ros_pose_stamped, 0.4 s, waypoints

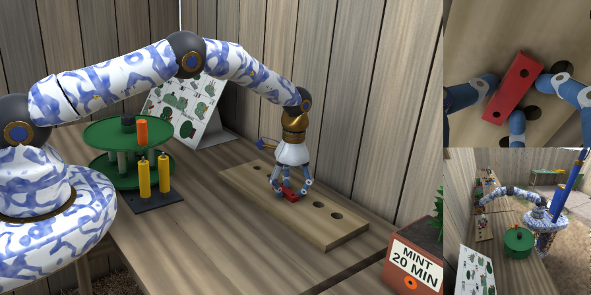R 671 -95 39, 1 0 -100, 100 -1 1, 43, tips 0 -30 147, 26 15 147, -25 15 147. Base. Camera -22 -800 613, 50 75 -42, 84 -55 2
pose: {position: {x: 0.6707, y: -0.0945, z: 0.0392}, orientation: {x: 0.712, y: 0.702, z: 0.002, w: 0.003}}
gripper: {position: 0.0426}
thumb: {thumb_x: 0.0000, thumb_y: -0.0295, thumb_z: 0.1466}
index: {index_x: 0.0256, index_y: 0.0149, index_z: 0.1470}
middle: {middle_x: -0.0248, middle_y: 0.0148, middle_z: 0.1470}
base: {forward: 0.0000, left: 0.0000, turn_left: 0.000}

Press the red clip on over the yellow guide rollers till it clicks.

pose: {position: {x: 0.6705, y: -0.0948, z: 0.0383}, orientation: {x: 0.712, y: 0.702, z: 0.001, w: 0.003}}
gripper: {position: 0.0178}
thumb: {thumb_x: 0.0000, thumb_y: -0.0213, thumb_z: 0.1466}
index: {index_x: 0.0177, index_y: 0.0102, index_z: 0.1470}
middle: {middle_x: -0.0168, middle_y: 0.0100, middle_z: 0.1470}
base: {forward: 0.0000, left: -0.0002, turn_left: 0.000}
